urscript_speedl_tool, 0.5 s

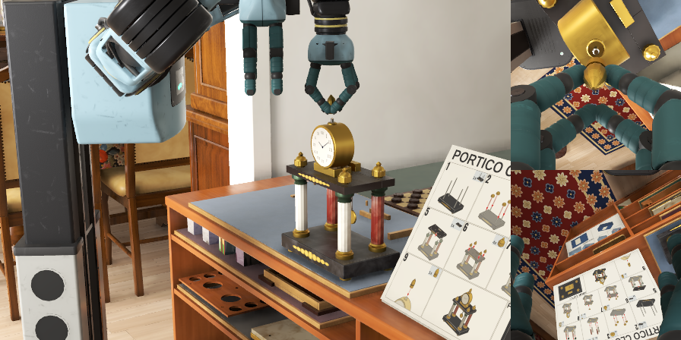R 8 179 1231, 0 100 0, 1 0 100, 112, tips 19 -66 131, 19 66 131, -19 66 131, -19 -66 131. L 133 278 1544, 0 100 0, 99 0 -14, 9, tips 19 12 130, 19 -13 131, -19 -5 128, -19 5 128. Base. Camera 603, -1 25 97, 100 2 0

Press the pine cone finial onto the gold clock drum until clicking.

speedl(in_tool([0.000, 0.001, 0.000, 0.00, 0.00, 0.00]), a=5) # right
rq_move(0) # right
set_thumb([0.000, 0.000, 0.000]) # right
set_index([0.000, 0.000, 0.000]) # right
set_middle([0.000, 0.000, 0.000]) # right
set_ring([0.000, 0.000, 0.000]) # right
speedl(in_tool([0.016, 0.001, 0.020, 0.00, 0.00, 0.00]), a=5) # left
rq_move(255) # left
set_thumb([0.000, 0.000, 0.000]) # left
set_index([0.000, 0.000, 0.000]) # left
set_middle([0.000, 0.000, 0.000]) # left
set_ring([0.000, 0.000, 0.000]) # left
set_base([0.000, 0.000, 0.000])
